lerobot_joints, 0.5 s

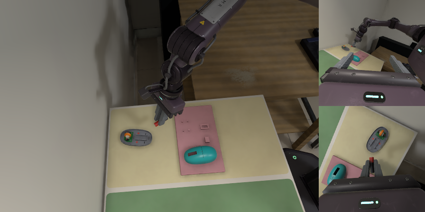R joints 101 48 -114 85 -56 3 -73, 617 -265 79, 32 13 -94, 36 -93 0, 12. L joints -37 58 33 137 -41 40 -113, 350 132 258, 21 -97 -7, -95 -22 20, 110. Torso joints 680. Camera 667 124 767, -7 -54 -84, -97 23 -6
{"right_j1.pos": 101.3, "right_j2.pos": 48.3, "right_j3.pos": -113.7, "right_j4.pos": 85.1, "right_j5.pos": -56.1, "right_j6.pos": 3.3, "right_j7.pos": -72.5, "right_grip.pos": 11, "left_j1.pos": -37.3, "left_j2.pos": 57.8, "left_j3.pos": 33.5, "left_j4.pos": 137.3, "left_j5.pos": -40.5, "left_j6.pos": 39.9, "left_j7.pos": -112.8, "left_grip.pos": 100, "t1.pos": 679.9}

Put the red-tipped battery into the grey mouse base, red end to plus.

{"right_j1.pos": 98.2, "right_j2.pos": 40.9, "right_j3.pos": -110.9, "right_j4.pos": 75.8, "right_j5.pos": -59.9, "right_j6.pos": -1.9, "right_j7.pos": -54.1, "right_grip.pos": 0, "left_j1.pos": -37.3, "left_j2.pos": 57.7, "left_j3.pos": 33.5, "left_j4.pos": 137.3, "left_j5.pos": -40.5, "left_j6.pos": 39.9, "left_j7.pos": -112.8, "left_grip.pos": 100, "t1.pos": 679.9}
